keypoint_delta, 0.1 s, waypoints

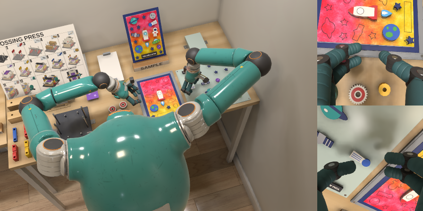R 101 1333 922, 0 100 0, -56 0 -83, 39, tips 0 -28 130, 12 27 131, -12 28 131. L -158 1311 859, 56 81 16, 28 0 -96, 26, tips 0 22 145, 12 -21 146, -12 -21 147. Base. Camera 1381, -4 85 53, 100 4 0

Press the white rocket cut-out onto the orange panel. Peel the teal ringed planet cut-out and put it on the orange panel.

R523499499499499508504501494t500500500i500500500m500500500 L521506515500500496498500504t500500500i500499500m500499501 B501500500
